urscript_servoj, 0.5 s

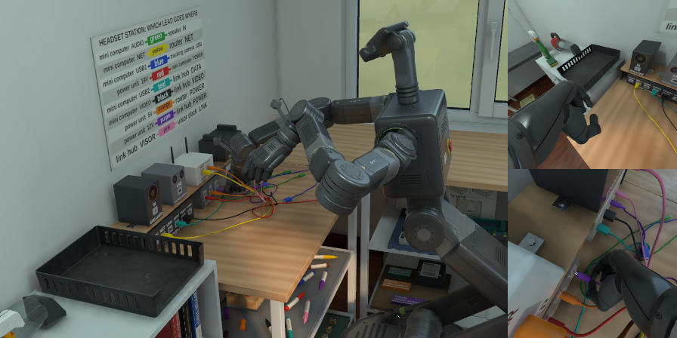R joints 92 4 -100 52 -113 78 -28, 678 -44 13, 35 38 -86, 4 -92 -39, 0, tips 16 39 107, 19 52 109, 7 44 65, -10 43 57, -21 41 52. L joints 139 81 -102 140 -109 100 -61, 401 336 268, 35 -22 -91, -53 -85 0, 7, tips 17 -31 107, 18 -62 108, 6 -43 74, -10 -40 66, -22 -39 60. Torso joints 192. Base. Camera -173 1712 907, 36 -85 -38, -93 -37 -6
servoj([1.5987, 0.0764, -1.7369, 0.9037, -1.9689, 1.3577, -0.4970]) # right
rq_move(255) # right
set_thumb([0.016, 0.039, 0.107]) # right
set_index([0.019, 0.052, 0.109]) # right
set_middle([0.007, 0.044, 0.065]) # right
set_ring([-0.010, 0.043, 0.057]) # right
set_little([-0.021, 0.041, 0.052]) # right
servoj([2.4198, 1.4158, -1.7790, 2.4512, -1.8938, 1.7450, -1.0646]) # left
rq_move(238) # left
set_thumb([0.017, -0.031, 0.107]) # left
set_index([0.018, -0.062, 0.108]) # left
set_middle([0.006, -0.043, 0.074]) # left
set_ring([-0.010, -0.040, 0.066]) # left
set_little([-0.022, -0.039, 0.060]) # left
set_torso([0.192])
set_base([0.000, 0.000, 0.0000])

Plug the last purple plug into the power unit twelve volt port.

servoj([1.6001, 0.0721, -1.7351, 0.8921, -1.9665, 1.3579, -0.5046]) # right
rq_move(254) # right
set_thumb([0.019, 0.053, 0.098]) # right
set_index([0.022, 0.038, 0.099]) # right
set_middle([0.007, 0.044, 0.066]) # right
set_ring([-0.010, 0.042, 0.058]) # right
set_little([-0.021, 0.041, 0.053]) # right
set_index([0.017, -0.063, 0.107]) # left
set_middle([0.006, -0.044, 0.074]) # left
set_ring([-0.010, -0.040, 0.067]) # left
set_base([0.000, 0.000, -0.0002])
